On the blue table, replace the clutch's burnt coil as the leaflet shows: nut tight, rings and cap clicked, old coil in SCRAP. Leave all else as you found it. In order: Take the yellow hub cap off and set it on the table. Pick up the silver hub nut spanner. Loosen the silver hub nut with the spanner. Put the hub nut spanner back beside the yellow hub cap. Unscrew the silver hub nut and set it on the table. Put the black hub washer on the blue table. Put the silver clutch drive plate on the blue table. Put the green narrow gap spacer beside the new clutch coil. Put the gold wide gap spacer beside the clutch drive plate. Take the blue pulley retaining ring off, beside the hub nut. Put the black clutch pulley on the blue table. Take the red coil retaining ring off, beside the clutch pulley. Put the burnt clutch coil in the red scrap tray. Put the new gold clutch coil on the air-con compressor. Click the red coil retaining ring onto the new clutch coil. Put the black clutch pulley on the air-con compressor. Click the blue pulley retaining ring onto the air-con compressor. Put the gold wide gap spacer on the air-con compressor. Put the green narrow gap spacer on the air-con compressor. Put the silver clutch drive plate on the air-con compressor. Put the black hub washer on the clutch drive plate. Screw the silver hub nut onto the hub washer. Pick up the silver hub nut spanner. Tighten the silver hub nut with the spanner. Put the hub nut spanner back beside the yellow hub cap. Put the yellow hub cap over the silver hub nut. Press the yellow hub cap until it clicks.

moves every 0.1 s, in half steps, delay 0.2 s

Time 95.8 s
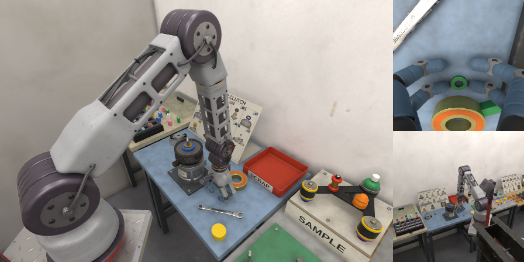C534 R514677395500600500438500578028t518477630i518522631m482522631r482478631e497522379

R498460500m500503500r500497500
R498440500
R498420502
R495406503
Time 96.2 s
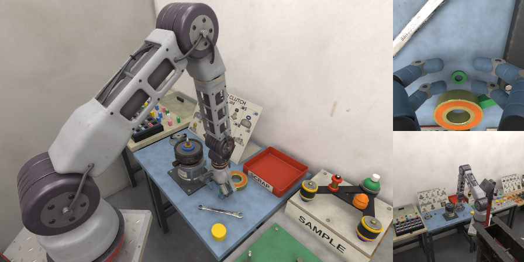C534 R514672395500600500438500578036t518474630i518527631m482526631r482474631e495517377

R493398505
R491394506
R490394510
R485396513
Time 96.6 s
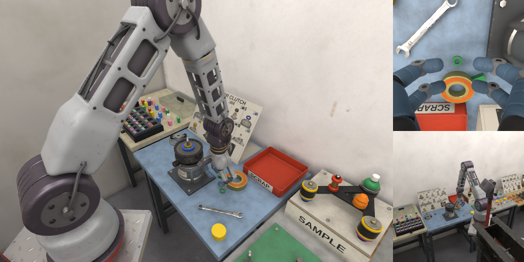C534 R514653395500600500438500578037t518473630i518527631m482527631r482473631e485503369

R479398516
R467408524
R453424534
R434446544
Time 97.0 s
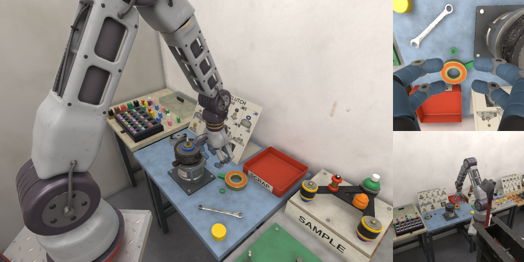C534 R510631398500600500438500578037t518473630i518527631m482527631r482473631e471490360

R421466552
R418486557
R420496556
R432508546
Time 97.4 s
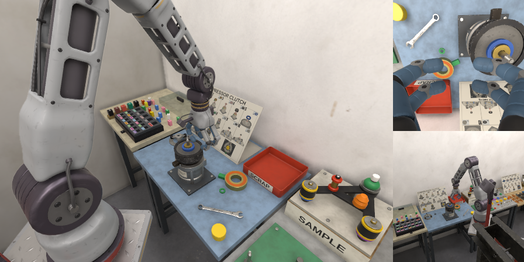C534 R498618407501600500438501579037t518473630i518527631m482527631r482473631e458484358

R449518533
R471534521
R488548510
R498552502
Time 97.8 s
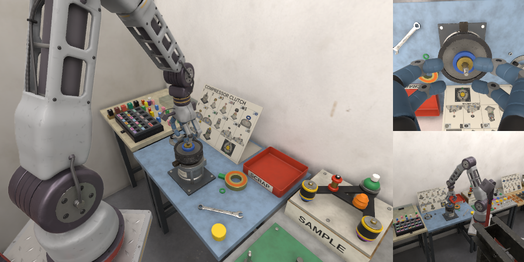C534 R483619416501600499438501579037t518473630i518527631m482527631r482473631e453484363

R500542500
R500532500
R500526500t500502500i500499500m500499500
R500518500t500506500i500496500m500496500r500504500
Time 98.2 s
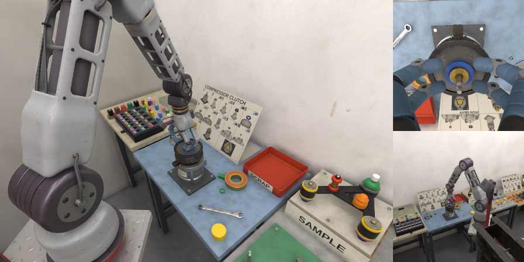C534 R482629417500600500438500578037t518473630i518527631m482527631r482473631e456488369

R500508500t500506500i500493500m500492500r500507500
Ri500495500m500495500r500507500
R500500500i500495500m500495500r500505500
Rt500501500i500495500m500500499r500500499
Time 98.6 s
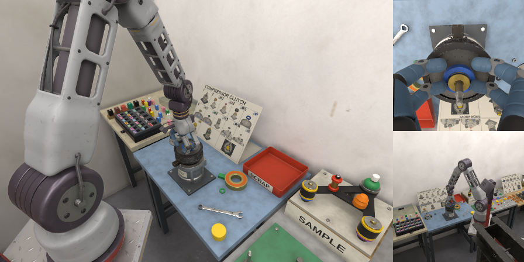C534 R482633418500600500438500578029t518478630i518524631m482523631r482477631e457490372

Rt500502500i500495500
Rt500503500
Rt500503500
Rt500499499i500498499m500497499r500503499
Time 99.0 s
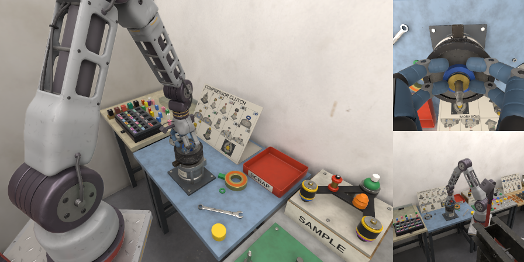C534 R482633418500600500438500578020t518481630i518517631m482523631r482477631e457490372

Rt500500499i500495498m500494498r500506498
Rt500500499
Rt500502499i500496498m500494498r500506498
Rm500493498r500507498
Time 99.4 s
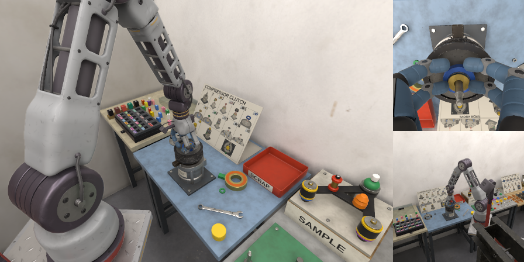C534 R482633418500600500438500578015t518482630i518513630m482522630r482478630e457490372

Ri500498499
R500500500t500502499i500498499m500492497r500508497
R500490500i500497498m500491496r500509496
R500478500i500498499
R500466500
R500460500
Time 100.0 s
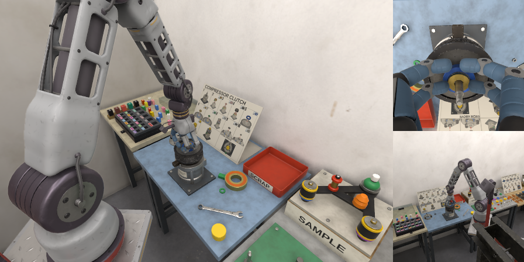C534 R482632418500600500438500578008t518485628i518509627m482522630r482478630e457490371

R498450502
R495448505
R486458522
R475474544
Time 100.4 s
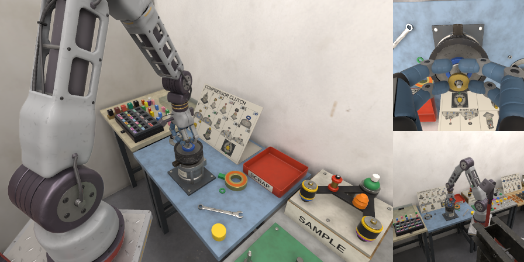C534 R482624418500600500438500578006t518485628i518508627m482522630r482478630e454486366

R461488566
R452498578
R444512587
R442522589
